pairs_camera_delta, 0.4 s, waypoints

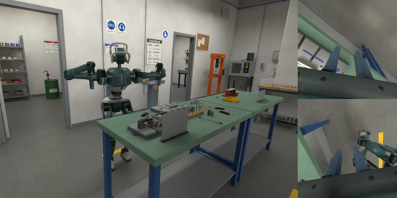R -525 -102 1580, -3 97 23, -67 -19 72, 26. L 112 -161 1912, -3 97 23, 37 -20 91, 33. Base. Camera 502, 3 -97 -23

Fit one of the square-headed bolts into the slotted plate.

R: position x=-1 y=+0 z=+0 rotation rx=+0.1 ry=+0.0 rz=+0.0 | L: position x=-1 y=+0 z=+0 rotation rx=-0.1 ry=+0.0 rz=-0.1 | base forward=+28 left=+47 turn_left=-9.6
